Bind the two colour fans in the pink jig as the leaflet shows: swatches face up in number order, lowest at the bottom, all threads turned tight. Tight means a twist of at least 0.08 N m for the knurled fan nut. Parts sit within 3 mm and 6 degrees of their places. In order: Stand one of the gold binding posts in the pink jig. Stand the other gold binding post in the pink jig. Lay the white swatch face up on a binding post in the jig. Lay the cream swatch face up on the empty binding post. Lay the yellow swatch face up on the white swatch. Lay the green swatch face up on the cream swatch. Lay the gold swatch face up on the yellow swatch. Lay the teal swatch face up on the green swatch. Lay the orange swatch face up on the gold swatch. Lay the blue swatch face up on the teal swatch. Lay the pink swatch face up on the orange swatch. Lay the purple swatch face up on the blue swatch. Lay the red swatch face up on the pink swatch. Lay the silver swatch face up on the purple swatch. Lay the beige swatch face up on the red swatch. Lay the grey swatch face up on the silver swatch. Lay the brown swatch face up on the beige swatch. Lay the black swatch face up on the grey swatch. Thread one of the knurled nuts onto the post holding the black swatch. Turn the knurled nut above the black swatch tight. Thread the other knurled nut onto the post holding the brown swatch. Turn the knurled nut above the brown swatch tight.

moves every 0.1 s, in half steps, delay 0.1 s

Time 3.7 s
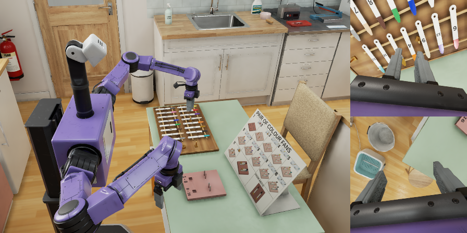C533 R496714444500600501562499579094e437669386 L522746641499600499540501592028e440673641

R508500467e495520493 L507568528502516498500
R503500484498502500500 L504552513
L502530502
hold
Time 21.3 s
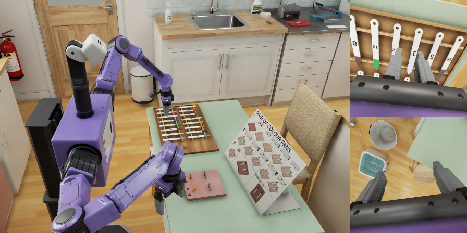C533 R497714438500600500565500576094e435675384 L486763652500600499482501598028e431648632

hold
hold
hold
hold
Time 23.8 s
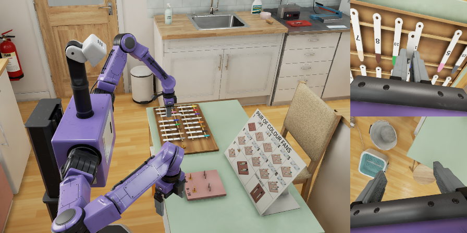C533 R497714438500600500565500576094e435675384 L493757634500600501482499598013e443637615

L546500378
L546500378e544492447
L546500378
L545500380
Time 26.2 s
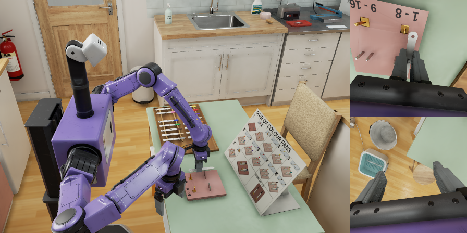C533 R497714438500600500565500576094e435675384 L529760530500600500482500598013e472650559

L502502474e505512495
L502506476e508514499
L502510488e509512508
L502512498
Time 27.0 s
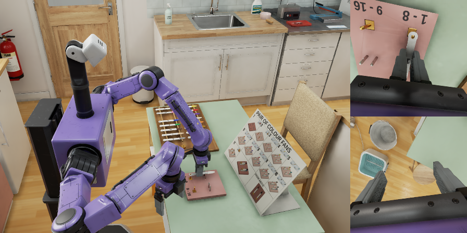C533 R497714438500600500565500576094e435675384 L529764526500600500482500598013e475654559

L500540500
L502526500
L500510500500500500515
L498504502
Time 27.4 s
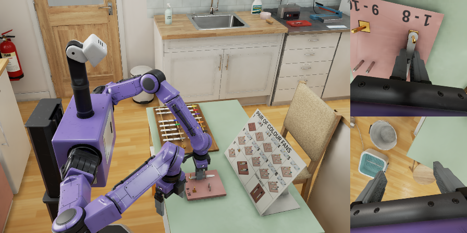C533 R497714438500600500565500576094e435675384 L529769526500600500482500598028e476657557

hold
hold
hold
hold
L501476504
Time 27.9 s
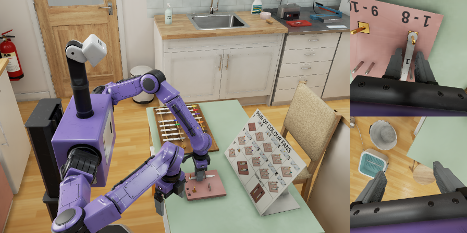C533 R497714438500600500565500576094e435675384 L529769526500600500482500598028e476658558

L500450512
L497430538
L494432570
L493454598
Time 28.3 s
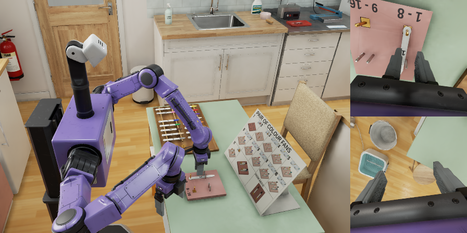C533 R497714437500600500565500576094e435675384 L529759532500600500482500598028e473650563

L492480616
L491498624
L491502624e490484579
L491502624500500500500
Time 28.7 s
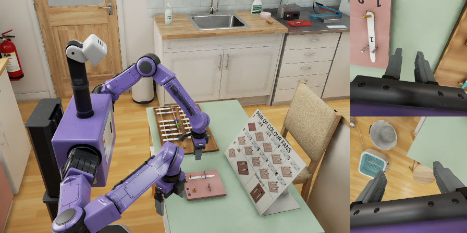C533 R497714438500600500565500576094e435675384 L528757551500600500482500598028e471645572

L491502624
L490502626
L492502625
L492502625
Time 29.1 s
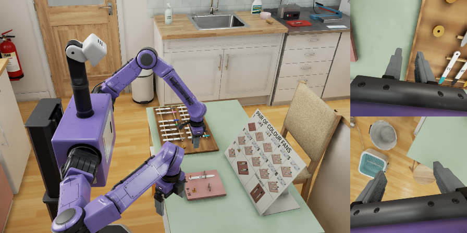C533 R497714438500600500565500576094e435675384 L526757574500600499482501598028e468643587

L491504624
L491502624
L491502624e476516569
L491502624e474520569
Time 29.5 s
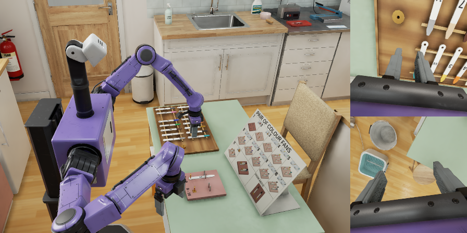C533 R497714438500600500565500576094e435675384 L525757597500600499482500598028e465644600

L491504624e474522567
L492502625
L491504624
L491504624
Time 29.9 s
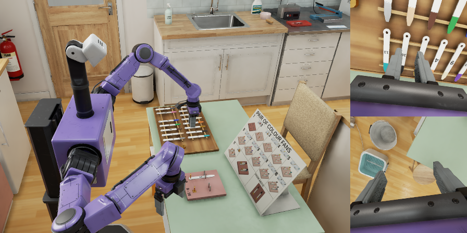C533 R497714438500600500565500576094e435675384 L524758623500600499482501598028e459650615

L491506622
L493512612
L491522598
L495532566
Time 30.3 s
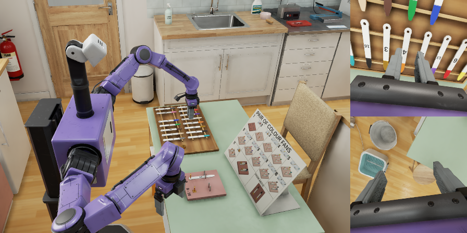C533 R497714438500600500565500576094e435675384 L522760642500600499482501598028e457655622

L498534534
L502524513
L502510502
hold
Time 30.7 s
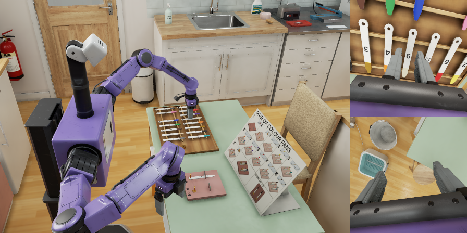C533 R497714438500600500565500576094e435675384 L522765649500600500482500598028e458661626

hold
hold
L500516502
L498530502
L498530502
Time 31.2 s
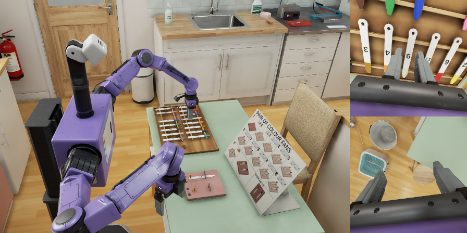C533 R497714438500600500565500576094e435675384 L522766649500600500482500598028e459662626

hold
L500504500
hold
L498500498500500500472
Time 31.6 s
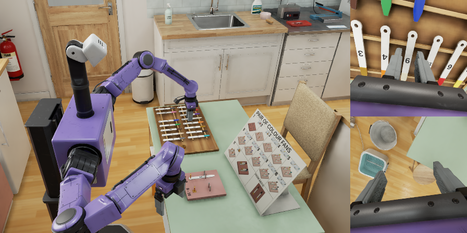C533 R497714438500600500565500576094e435675384 L522769649500600500482500598028e459663626

hold
L500500500
hold
hold
hold
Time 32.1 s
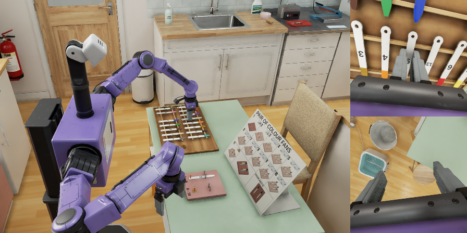C533 R497714438500600500565500576094e435675384 L522769649500600500482500598013e459663626

L501474496e487488504
L500450488
L503432458
L505438426
L508458396
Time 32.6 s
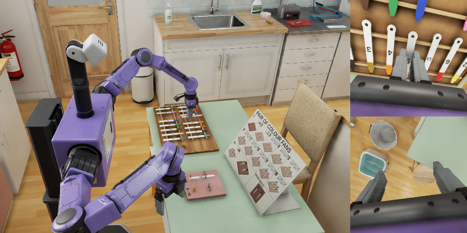C533 R497714438500600500565500576094e435675384 L522762646500600500482500598013e457659625

L508480382
L509496376
L509500376
L510500374e524476445
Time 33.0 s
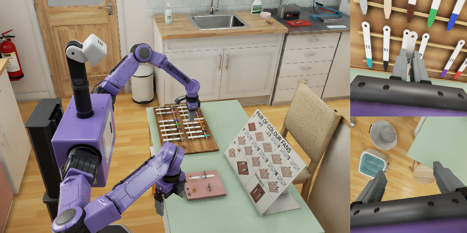C533 R497714438500600500565500576094e435675384 L524757623500600500482499598013e460648613

L510500374
L508500373
L508500375
L509500376
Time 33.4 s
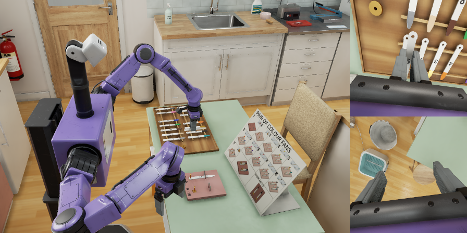C533 R497714438500600500565500576094e435675384 L525757603500600500482499598013e463645605

L509500376
L510500374
L510500374e520502434
L510500374
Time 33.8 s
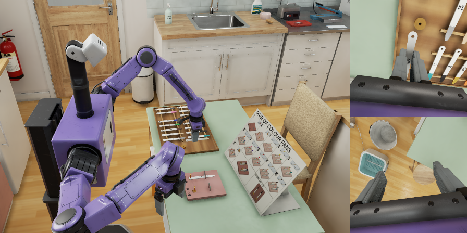C533 R497714438500600500565500576094e435675384 L526757580500600500482500598013e467644591

L509498376
L509498376
L509500376
L509500376
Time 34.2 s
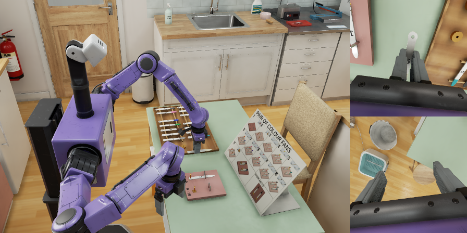C533 R497714438500600500565500576094e435675384 L528757553500600500482499598013e471646574

L509500376
L509502376
L511506376e513538435
L514510385e519546450
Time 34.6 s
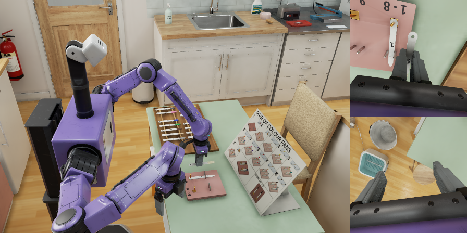C533 R497714438500600500565500576094e435675384 L530757533499600500482500598013e472649563

L514512397e522552467
L513512423e522546481
L509512447e518538491
L507506473e511522498
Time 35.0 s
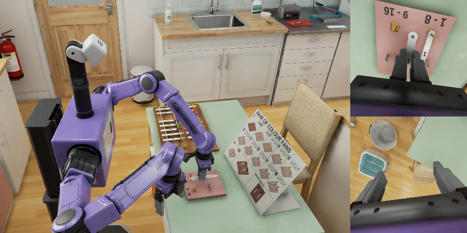C533 R497714438500600500565500576094e435675384 L532759514499600500482499598013e476658556

hold
hold
hold
L500502486e504510499
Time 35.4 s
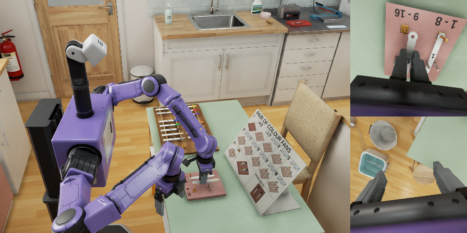C533 R497714438500600500565500576094e435675384 L533760510500600500482500598013e477661555

L503504472e509522495
L502506474e511524498
L502510488e508518503
L500512498e507512509
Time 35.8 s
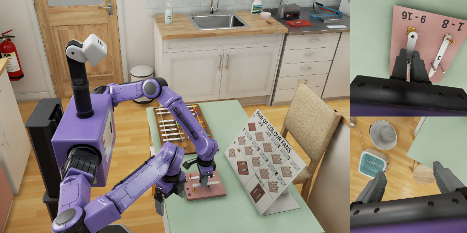C533 R497714438500600500565500576094e435675384 L533761506500600500482500598013e479664555

L500516502e509514508
L500522502e508516503
L500530500e506520499
L500534500
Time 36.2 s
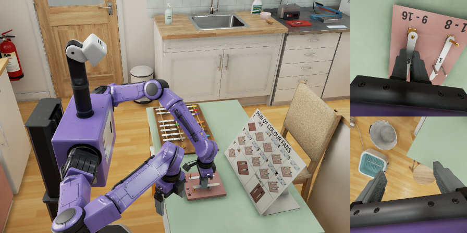C533 R497714438500600500565500576094e435675384 L533764506499600500482500598013e480667556

L500538500
L502524500
L500510500500500500515
hold
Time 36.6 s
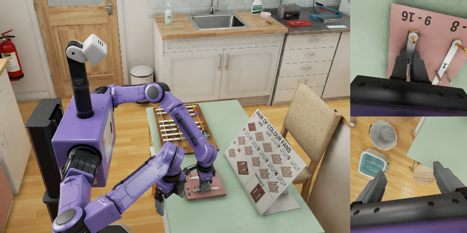C533 R497714438500600500565500576094e435675384 L533769506501600500482500598013e481670555

hold
hold
hold
hold
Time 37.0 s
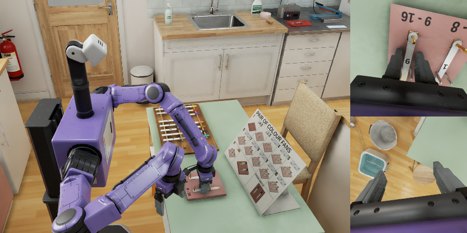C533 R497714438500600500565500576094e435675384 L533769506500600500482500598028e481670555

L499472504
L498446514
L494428544
L491434578
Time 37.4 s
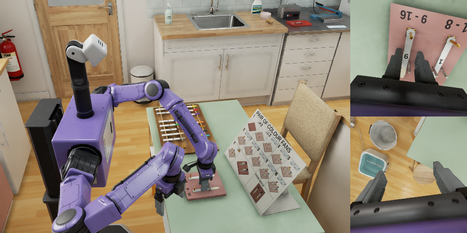C533 R498714438500600500565500576094e435675384 L533763508500600500482500598028e480667556

L487456607e486438581
L487482624e487452589
L486498627e487464589
L486502629e483470586
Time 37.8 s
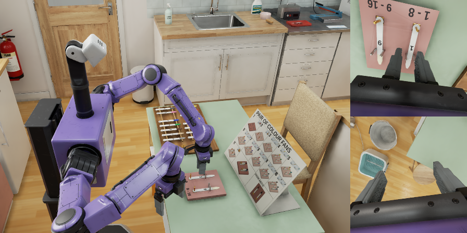C533 R497714438500600500565500576094e435675384 L531756527500600500482500598028e477655569

L486502629e479476586
L485502631e475482585
L485502631e473486583
L486502629e469490582
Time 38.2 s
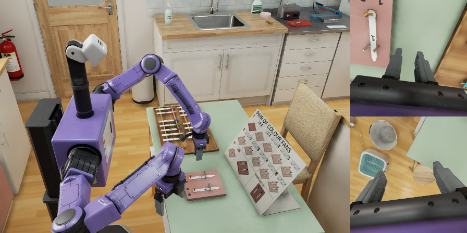C533 R497714438500600500565500576094e435675384 L529756551500600499482501598028e474650586

L486504629e468494580
L486502629e466500579
L484502629e462502577
L486502629e461506574
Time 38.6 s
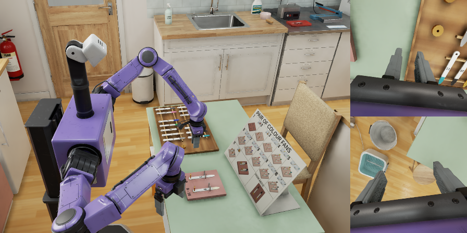C533 R497714438500600500565500576094e435675384 L526757578500600499482501598028e466649605

L486504627e459510570
L486502627e458514568
L486502627e456516563
L486500629e457520560
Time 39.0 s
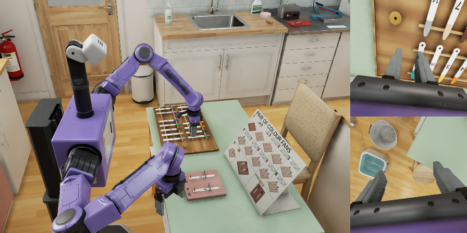C533 R497714438500600500565500576094e435675384 L524757598500600499482501598028e461651615

L486502629e460524556
L486502629e460526552
L486502629e463528546
L486502627e466532543
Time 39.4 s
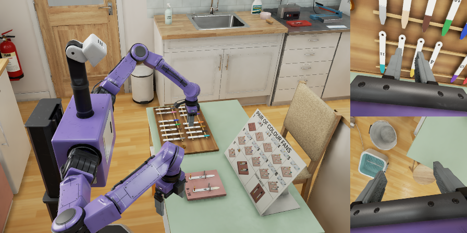C533 R497714438500600500565500576094e435675384 L521758622500600499482501598028e453655626

L488502628
L488502628
L486502629
L486502629
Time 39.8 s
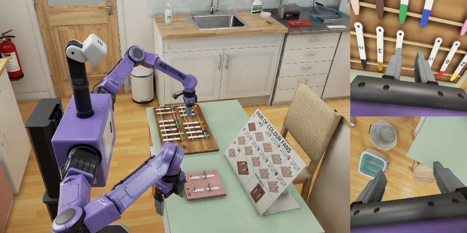C533 R497714438500600500565500576094e435675384 L519758649499600499482501598028e447663635

L486502629e494546521
L486504626
L488512616
L491522600
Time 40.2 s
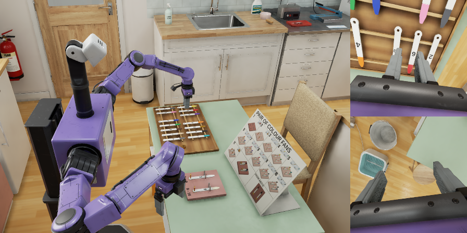C533 R497714438500600500565500576094e435675384 L517759670499600499482501598028e446670638

L494530568
L497534538
L502524513
hold
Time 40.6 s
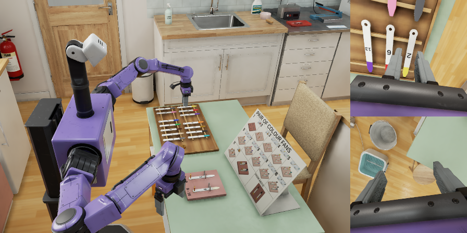C533 R497714438500600500565500576094e435675384 L515765682499600499482500598028e452680637

hold
L500500500
hold
L500504500
L500516500
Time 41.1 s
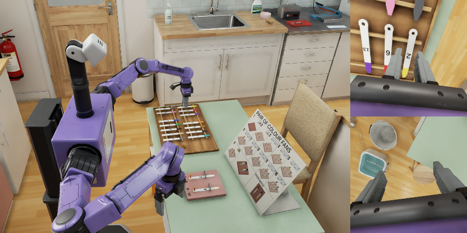C533 R497714438500600500565500576094e435675384 L516765682499600500482500598028e452680637

L500530502
L498528502
L500516502
L500506500
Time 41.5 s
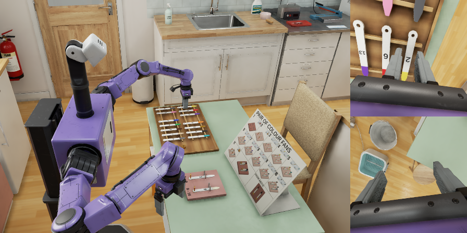C533 R497714438500600500565500576094e435675384 L515769682499600500482500598028e453682637

hold
hold
L500498500500500500472
hold
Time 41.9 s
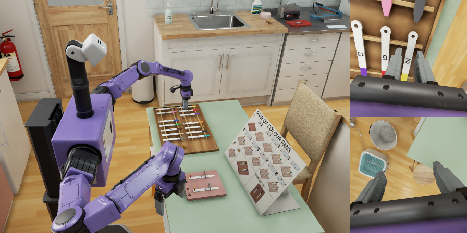C533 R497714438500600500565500576094e435675384 L515770682499600500482500598028e453682637

hold
hold
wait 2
L501474496
L500448486
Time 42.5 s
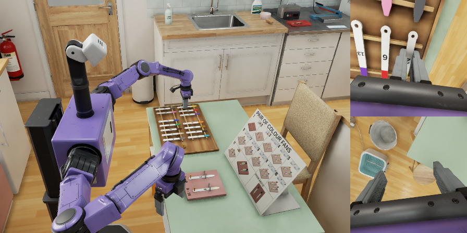C533 R497714438500600500565500576094e435675384 L515769682499600500482500598013e453682637

L504432456
L506438422e458440507
L508458394e463442502
L509480380
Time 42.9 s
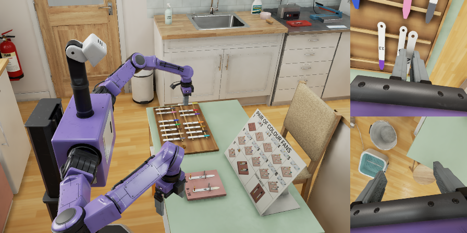C533 R497714438500600500565500576094e435675384 L517758670500600500482500598013e446671638

L510496374
L510500372
L511500370e510462477
L511500370
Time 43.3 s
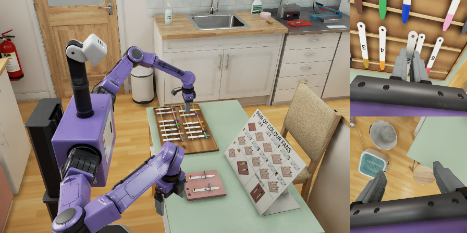C533 R497714438500600500565500576094e435675384 L518757647500600501482499598013e446662635

L511500370
L510500372
L512500372e531470461
L512500372e534474457
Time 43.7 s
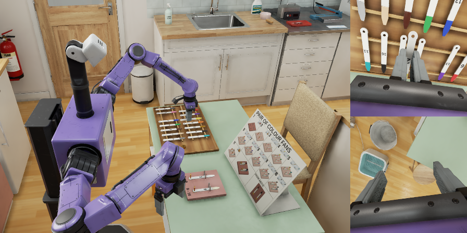C533 R497714438500600500565500576094e435675384 L520757627500600501482499598013e449657629

L510500372e537476454
L510500374e540476446
L510500374e541478442
L512500372e543482439
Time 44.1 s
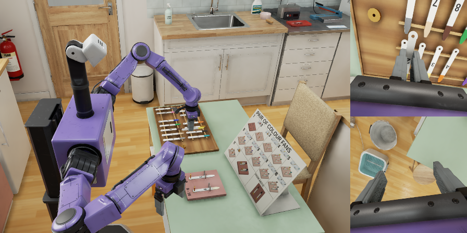C533 R497714438500600500565500576094e435675384 L522757603500600501482499598013e456652620

L512500372e542486434
L512500372e540490432
L510502374e539494428
L512500374e537496425
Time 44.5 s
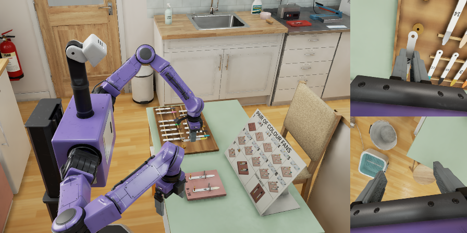C533 R497714438500600500565500576094e435675384 L524757579499600500482499598013e464649608

L510500374e536500423
L512500374e532504422
L512502374e532510420
L513504376e530516420
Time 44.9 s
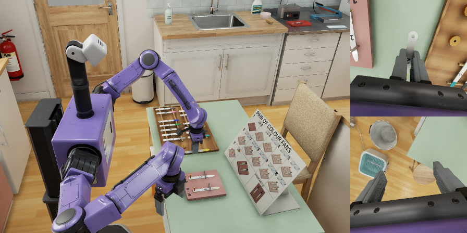C533 R497714438500600500565500576094e435675384 L526757556499600500482499598013e471649593

L514508385e528522424
L514514397e524526431
L514514421e518524446
L512510445e513520462
